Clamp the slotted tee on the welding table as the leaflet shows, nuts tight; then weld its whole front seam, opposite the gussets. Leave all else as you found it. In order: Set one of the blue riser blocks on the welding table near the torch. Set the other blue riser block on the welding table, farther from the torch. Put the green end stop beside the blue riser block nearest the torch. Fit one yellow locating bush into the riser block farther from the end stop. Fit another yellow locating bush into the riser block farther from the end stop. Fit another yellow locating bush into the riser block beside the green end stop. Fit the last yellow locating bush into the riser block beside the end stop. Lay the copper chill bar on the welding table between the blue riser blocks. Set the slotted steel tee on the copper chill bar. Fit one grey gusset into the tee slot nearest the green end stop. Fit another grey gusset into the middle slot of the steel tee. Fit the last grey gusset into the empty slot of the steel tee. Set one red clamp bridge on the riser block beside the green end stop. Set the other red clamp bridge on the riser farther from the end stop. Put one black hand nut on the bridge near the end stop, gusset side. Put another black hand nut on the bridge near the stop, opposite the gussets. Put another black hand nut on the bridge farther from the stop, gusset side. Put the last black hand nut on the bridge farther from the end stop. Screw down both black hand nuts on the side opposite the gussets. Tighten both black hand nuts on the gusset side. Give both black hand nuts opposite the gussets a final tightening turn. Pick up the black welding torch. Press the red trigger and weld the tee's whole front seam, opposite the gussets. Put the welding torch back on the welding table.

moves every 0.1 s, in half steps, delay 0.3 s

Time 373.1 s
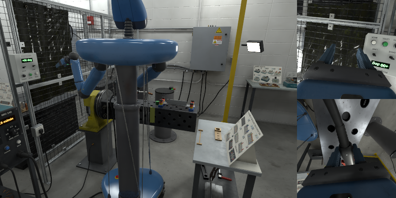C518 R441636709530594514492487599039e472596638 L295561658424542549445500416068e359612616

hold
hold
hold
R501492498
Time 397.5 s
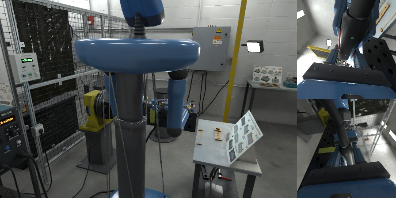C518 R527636608426507567493400502039e537635496 L538636624599492510509600497046e444633547

R502494496
hold
R501494497 L501500497
R501492497 L503500498
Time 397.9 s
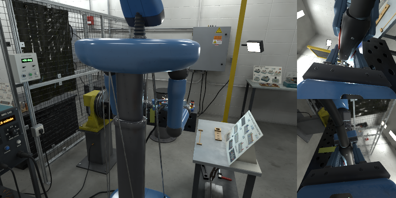C518 R527636608426507567493400502039e537635496 L539636624599492510509600497046e444633547

R502492496
L503500498
R501494497
R501494497 L503500498
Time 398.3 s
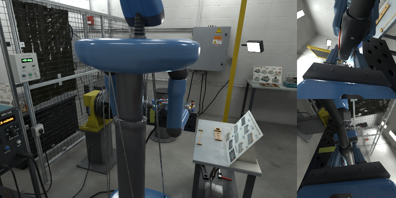C518 R528637608426507567493400502039e537635496 L539636624599492510509600497046e444633547

R501494497
R501492497
R501492497 L503500498
R502494496
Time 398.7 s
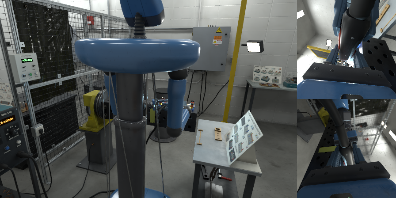C518 R528637608426507567493400502039e537635496 L540636623599492510509600497046e444633547

L502500496
R501494497
R501492497 L503500498
R502492496 L503500498
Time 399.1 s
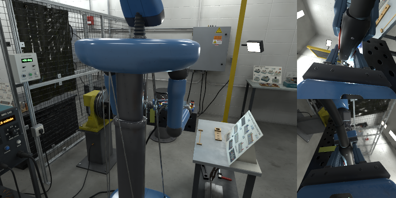C518 R529636607426507567493400502039e537635496 L541636623599492510509600497046e444633547

L503500498
R501494497
R501494497 L503500498
R502494496
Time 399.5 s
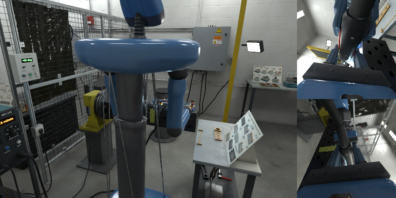C518 R529636607426507567493400502039e537635496 L541636623599492510509600497046e444633547

hold
R501494497 L502500499
L503500498
R502494496
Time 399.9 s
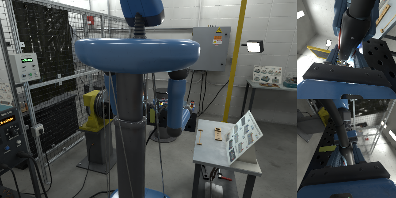C518 R530636607426507567493400502039e537635496 L542636623599492510509600497046e444633547

L503500498
R501492497
R501492497 L502500499
R501494497 L503500498
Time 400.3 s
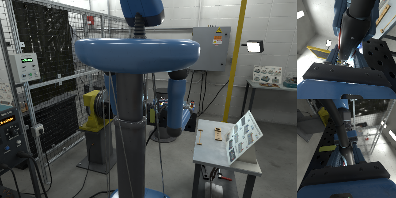C518 R530637607426507567493400502039e537635496 L542636623599492510509600497046e445633547

R502494496
hold
R501494497 L502500499
R501494497 L503500498
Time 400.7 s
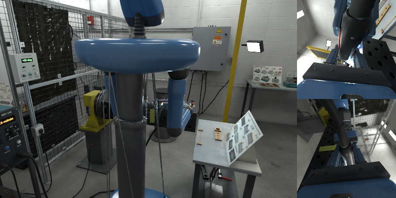C518 R531636607426507567493400502039e537635497 L543636623599492510509600497046e445633547

R501494497
R501494497 L502500496
R502494496
L503500498
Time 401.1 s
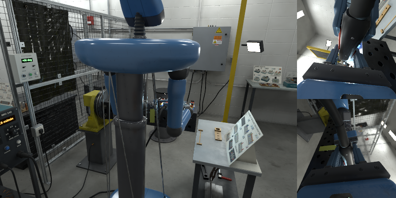C518 R532636607426507567493400502039e538635497 L543636622599492510509600497046e445633547

R501492497 L503500498
R501492497
hold
hold
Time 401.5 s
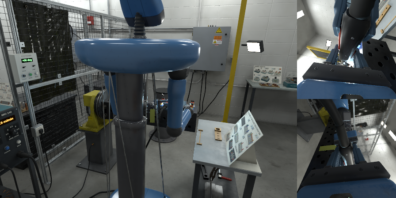C518 R532637606426507567493400502039e538635497 L544636622599492510509600497046e445633547

R501494497 L501500497
L502500496
R502494496 L503500498
L503500498
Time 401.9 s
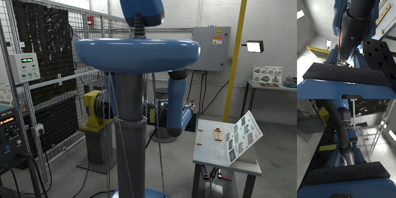C518 R532636606426507567493400502039e538635497 L544636622599492510509600497046e445633547

R501494497
R501494497 L501500497
R501494497 L503500498
R502494496
